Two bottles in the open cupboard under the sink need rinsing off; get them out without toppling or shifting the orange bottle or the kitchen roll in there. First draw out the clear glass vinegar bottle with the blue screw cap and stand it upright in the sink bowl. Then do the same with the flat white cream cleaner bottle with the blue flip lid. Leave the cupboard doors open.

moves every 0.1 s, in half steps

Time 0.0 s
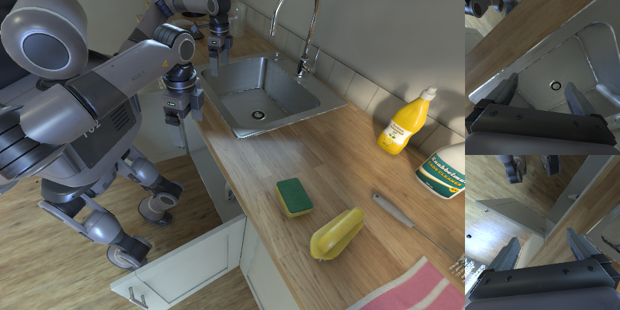C549 R474601359500600501533499594094e426559307 L490611458499600499533501594094e436568503

hold
E492491
E473470
E454448
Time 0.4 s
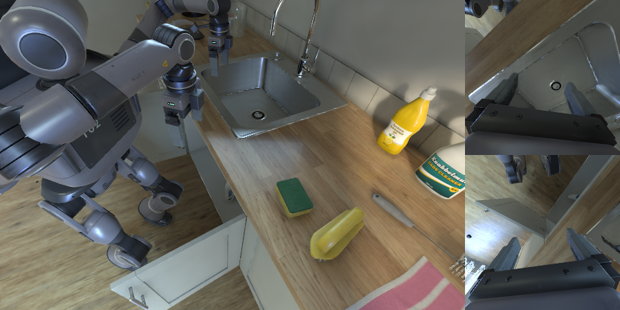C549 R474601359500600501533499594094e426559307 L490611458499600499533501594094e436568503

E449441
E462456
hold
hold
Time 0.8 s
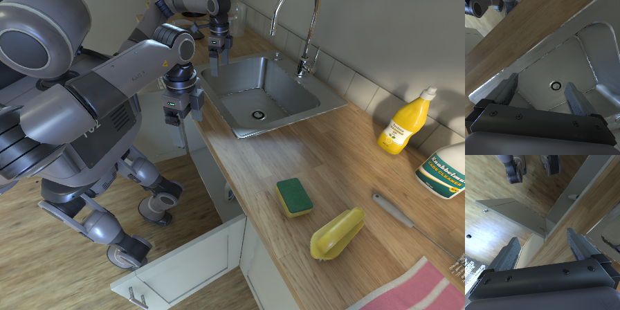C549 R474601359500600501533499594094e426559307 L490611458499600499533501594094e436568503

hold
hold
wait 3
R500494500e500494500 L500494500e500494500
R500482500e500482500 L500482500e500482500
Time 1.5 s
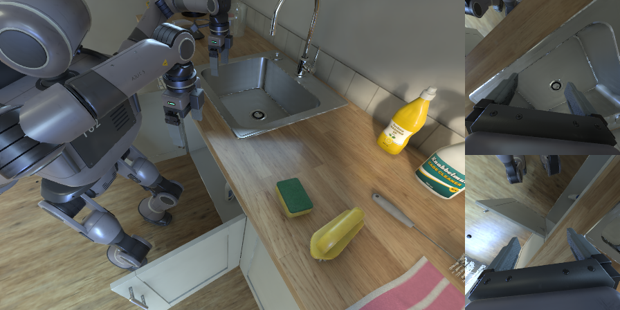C549 R474600359500600501533499594094e426558307 L490610458499600499533501594094e436568503

R500468500e500468500 L500468500e500468500
R500456500e500458500 L500456500e500458500
R500446500e500452502 L500446500e498450498
R500444500e499452504 L500444500e498448498
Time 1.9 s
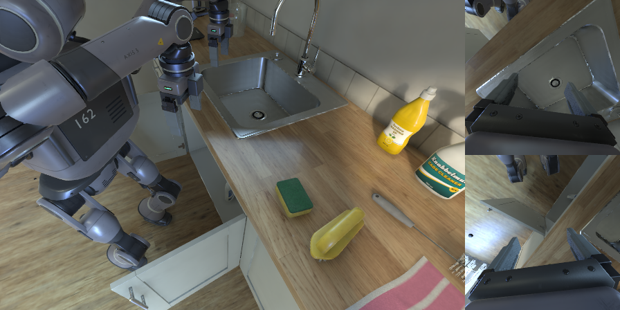C549 R474590359500600501533499594094e426550307 L490600458499600499533501594094e436560503

R500452500e500454502 L500450500e500454498
R500458500e500456500 L500458500e500458500
R500458500e500458500 L500460500e500458500
R500460500e500460498 L500460500e500458500
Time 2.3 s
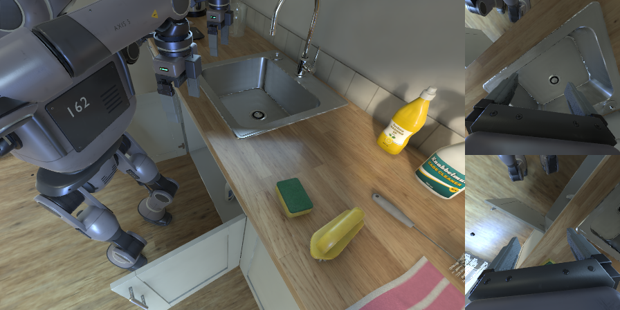C549 R474581359500600501533499594094e426541307 L490591458499600499533501594094e435550503

R500460500e500458498 L500460500e500458500
R500458500e500456500 L500456500e500456500
R500456500e500456500 L500456500e500456500
R500458500e500456500 L500456500e500456500
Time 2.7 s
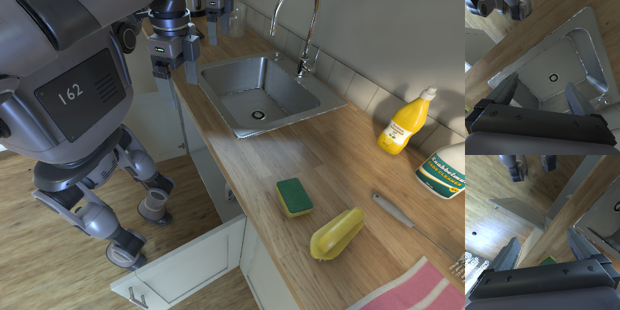C549 R474572359500600501533499594094e426532307 L490582458499600499533501594094e435541503

R500458500e500456500 L500458500e500458500
R500458500e500458500 L500458500e500458500
R500460500e500460498 L500462500e500460500
R500468500e501462496 L500470500e502464502
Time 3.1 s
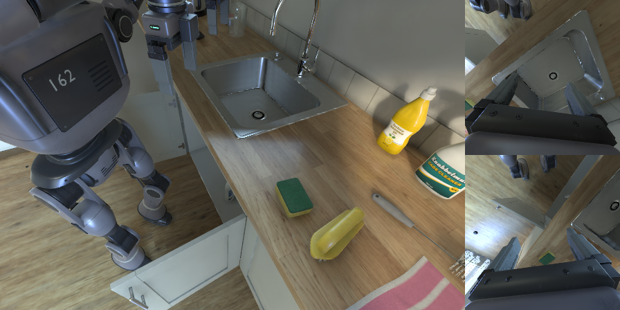C549 R474564359500600501533499594094e426523307 L490573458499600499533501594094e435532503

R500482500e501472496 L500482500e502476502
hold
hold
hold
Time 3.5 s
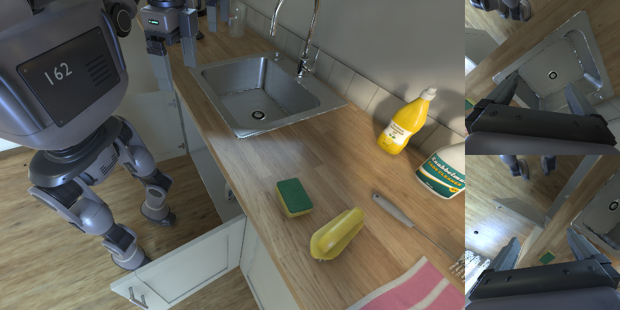C549 R474562359500600501533499594094e426520307 L490572458499600499533501594094e436529503

hold
R487498485 L504498491499504494500
R472498468498500500500 L508500479497510487500
R459498449 L511500467493516482500
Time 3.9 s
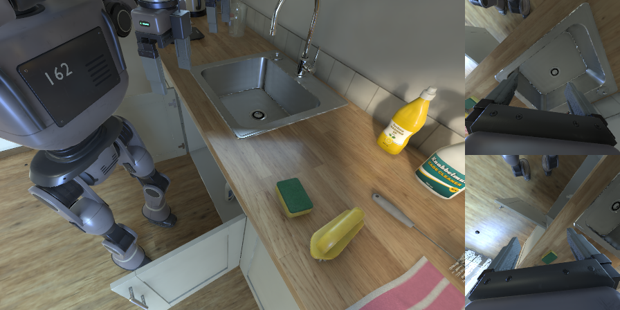C549 R470562355501600500533500594094e424519303 L491572455505600498538500593094e435530504

R451498439 L512500460489520482500
R443500429 L515504454488522479500
R434500421500500502500e445498417 L517508448484524478500
R431498419e437500418 L513512446480526480500
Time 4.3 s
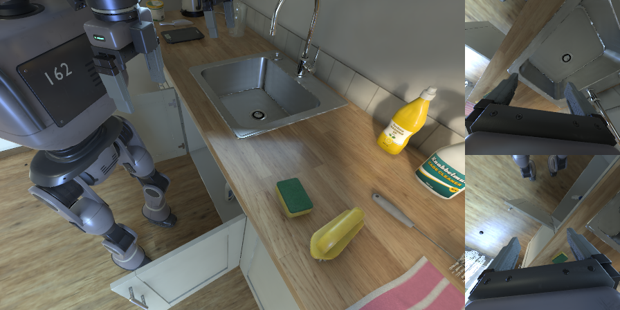C549 R457562340501600500533500594094e415519287 L494573445518597486552503585094e436533505

R431498419e434506423 L509514447478526479500
R432498421 L505518446477524481500
R436498422 L503520445475524483500
R443500431 L499526445475524485500
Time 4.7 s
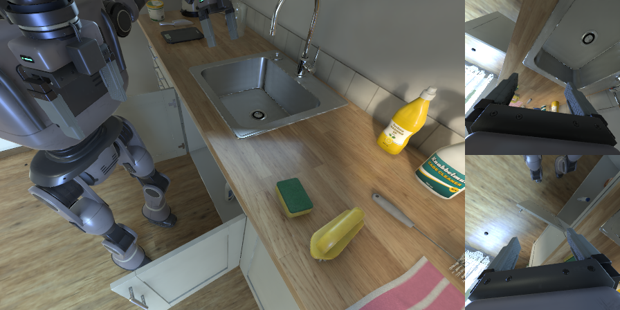C549 R443562324500600500533500594094e401521271 L495577434526590465567509573094e437542508

R452500443 L497534446473522484500
R464498458 L490546447473522484500
R475498471 L484554448471522484500
R487500483 L474566446471520484500e494656499
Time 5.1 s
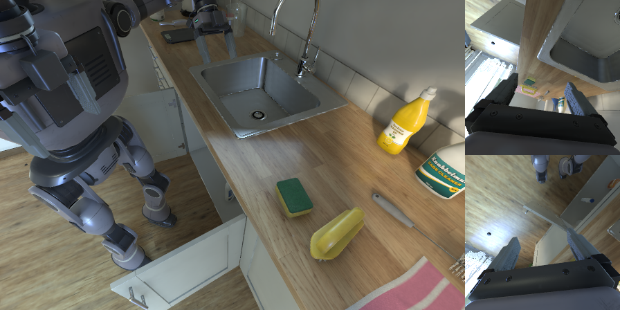C549 R436562316500600500533500594094e392525264 L492587423529577444579514559094e438562511

L468574447471516484500e476666487
L462580443469514483500e453654478
L459578441468514485500e436634473
L454572436466512485500e425612466
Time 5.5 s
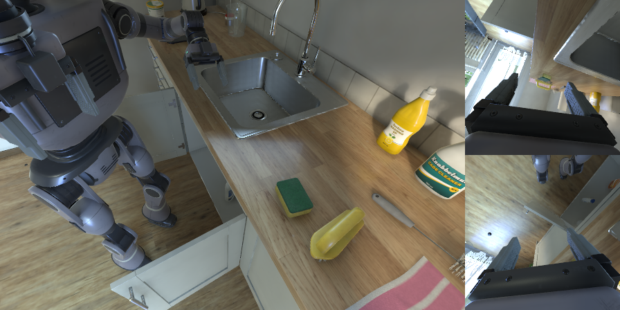C549 R436562316500600500533500594094e391526263 L485601412530562427586516549094e430593507

L453564431466510487500e424594464
L448556424466508489500e427582459
L445546419466506489500e432572454
L446540416473506491500e444566446
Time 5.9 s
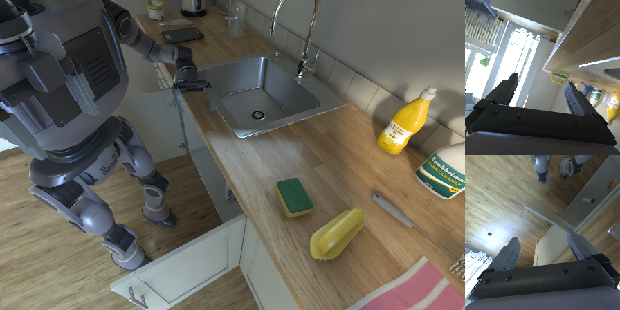C549 R436562316500600500533500594094e391526263 L473614395530536412590520539094e414611499

L446536414483506493500e459564439
R500500500 L450536412498506491500e474564425
L454536413510506492500
L463530423516506491500
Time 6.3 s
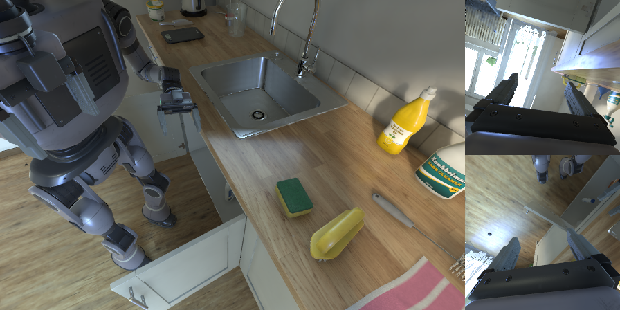C549 R436562316500600500533500594094e391526263 L463620376528534410593514534094e408625483

L470528437520504492500
L479522455520504494500
L486514469515504497500
L493508484509502498500
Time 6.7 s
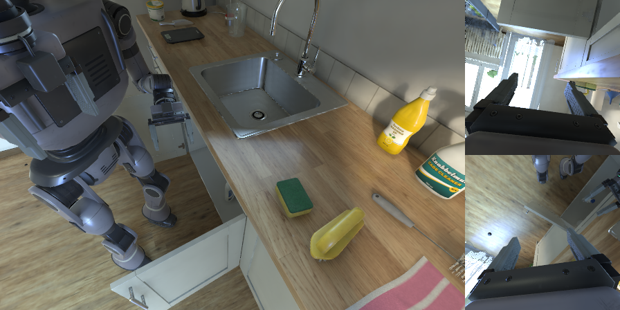C549 R436562316500600500533500594094e391526263 L458624367527543414594506533094e408631471

hold
L500500500500500500500
hold
hold
R500504500 L500504502
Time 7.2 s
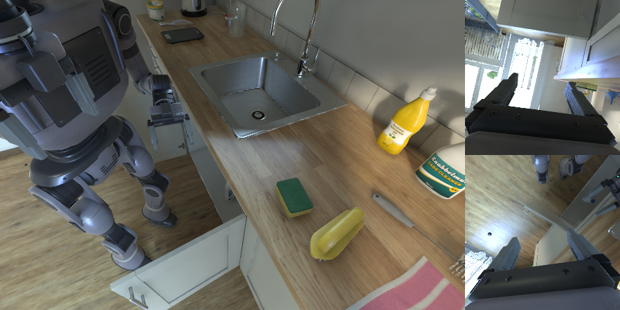C549 R436562316500600500533500594094e391526263 L458625367527543414594506533094e408632470

R500510500e496504501 L500510502e496510499
R500516500e496512501 L500516500e496520497
R500522500e498522502 L500522500e501528496
R500528500e500530500 L500528500e500530498
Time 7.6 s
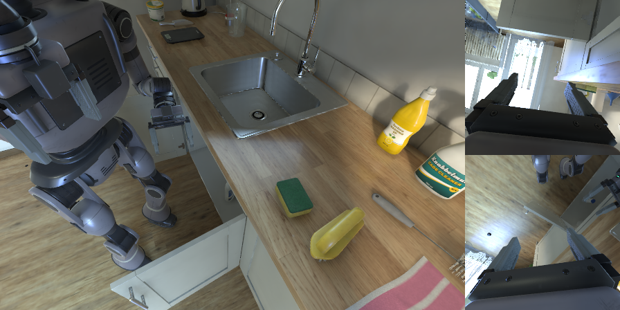C549 R436565316500600500533500594094e390528264 L458628367528543414594506533094e408635470

R500536500e500536500 L500536500e500538500
R500542500e500542500 L500542500e500542500
R500548500e500546500 L500548500e500544502
R500552500e500548498 L500554500e497542504
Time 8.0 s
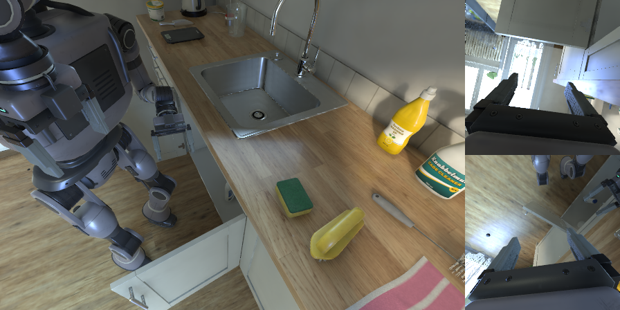C549 R436574316500600500533500594094e390537263 L458637367528543414594506533094e408643470

R500552500e500548498 L500554500e497542504
R500548500e500546498 L500548500e498544502
R500544500e500544500 L500544500e500544500
R500542500e500544500 L500542500e500544498
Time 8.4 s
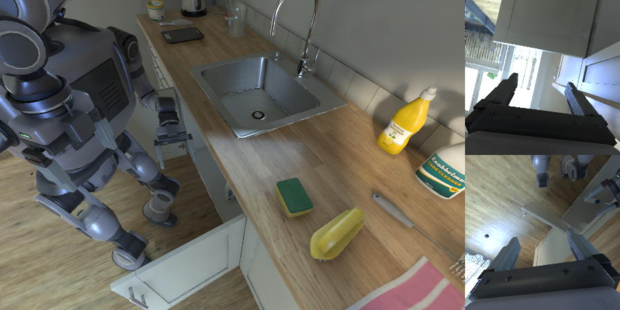C549 R436584316500600500533500594094e391546263 L458647367528543414594506533094e407652470

R500542500e500544500 L500542500e502544498
R500544500e500544500 L500542500e500544500
R500544500e498544500 L500544500e500542500
R500542500e498542500 L500542500e500542500
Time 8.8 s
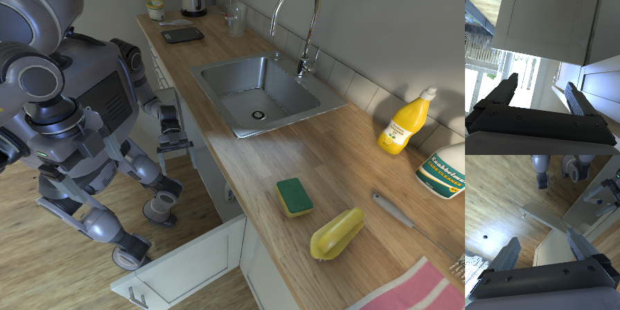C549 R436594316500600500533500594094e391556263 L458656367528543414594506533094e407661470

R500544500e500542500 L500544500e500542500
R500542500e500542500 L500542500e500542500
R500542500e500542500 L500542500e500542500
R500540500e500542500 L500540500e500542500
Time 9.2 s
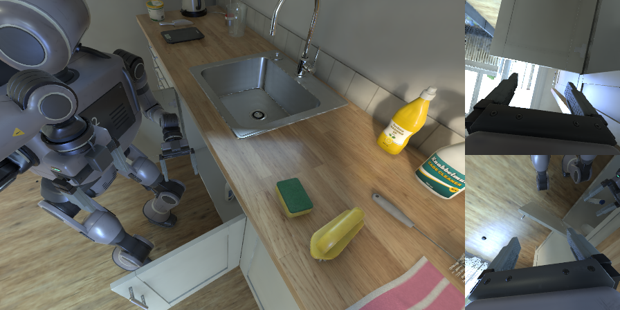C549 R436603316500600500533500594094e391564263 L458665367528543414594506533094e407670470

R500540500e500542500 L500540500e500542500
R500540500e500542500 L500540500e500542500
R500540500e500542500 L500542500e500542500
R500540500e500542500 L500542500e500542500
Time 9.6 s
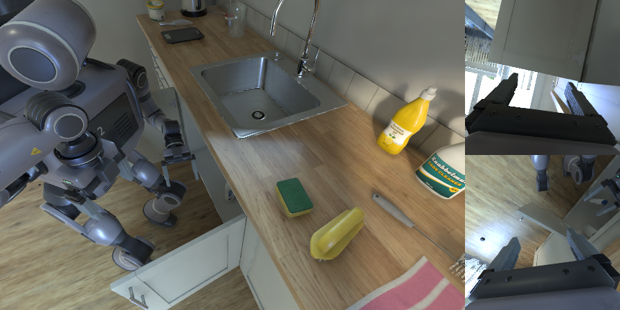C549 R436611316500600500533500594094e391573263 L458673367528543414594506533094e407679470

R500542500e500542500 L500542500e502542498
R500544500e500544500 L500544500e500542500
R500544500e500542500 L500544500e500542500
R500542500e498542500 L500542500e500542500
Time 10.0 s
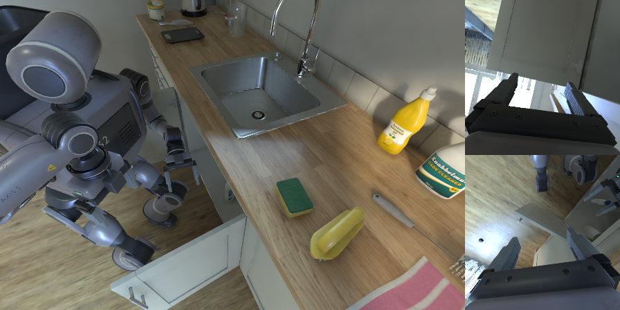C549 R436620316500600500533500594094e391582263 L458683367528543414594506533094e407688470

R500540500e498542500 L500540500e502542498
R500544500e500544500 L500542500e500544500
R500542500e500544500 L500542500e500544500
R500544500e500544500 L500544500e500544500
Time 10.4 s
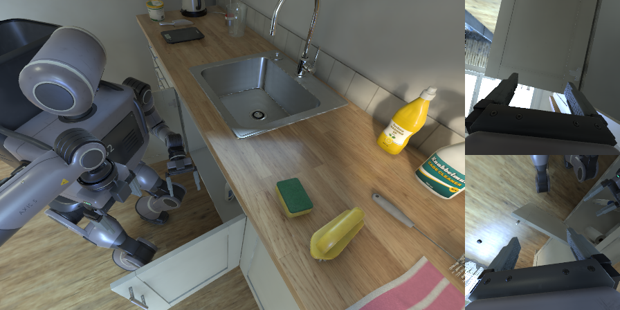C549 R436629316500600500533500594094e391591263 L458691367528543414594506533094e407697470

R500544500e500544500 L500544500e500544500
R500544500e500544500 L500546500e500544500
R500542500e500544500 L500544500e500544500
R500542500e500542500 L500542500e500544500
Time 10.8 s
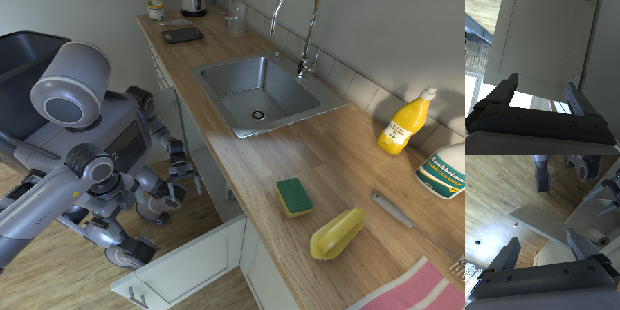C549 R436638316500600500533500594094e391600263 L458701367528543414594506533094e407706470

R500544500e500542500 L500542500e500542500
R500542500e500542500 L500540500e500542500
R500542500e500542500 L500542500e500542500
R500542500e500542500 L500542500e500542500
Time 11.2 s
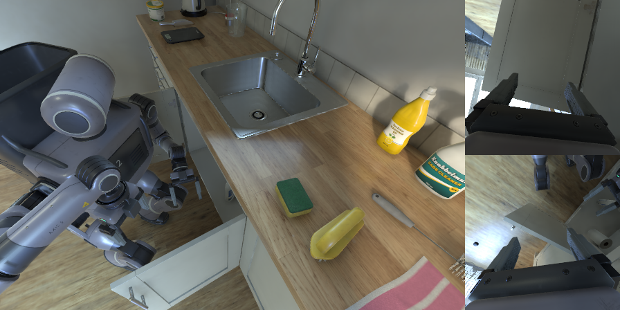C549 R436647316500600500533500594094e391609263 L458709367528543414594506533094e407715470

R500542500e500542500 L500544500e500542500
R500542500e500542500 L500542500e500544500
R500542500e500542500 L500542500e500544500
R500538500e500540500 L500538500e502544498
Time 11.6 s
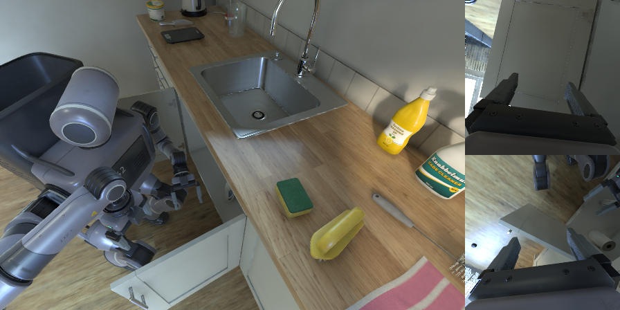C549 R436656316500600500533500594094e391618263 L458718367528543414594506533094e407724470

R500532500e500538502 L500532500e505544497
R500526500e500532502 L500526500e505538495
R500520500e500522502 L500518500e501526496
R500512500e500512500 L500512500e500512500
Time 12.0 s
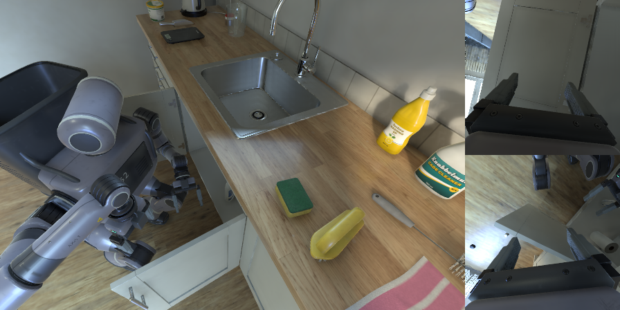C549 R436661316500600500533500594094e390624264 L458724367527543414594506533094e408731469

Le500504500
hold
hold
L518502512502494500500
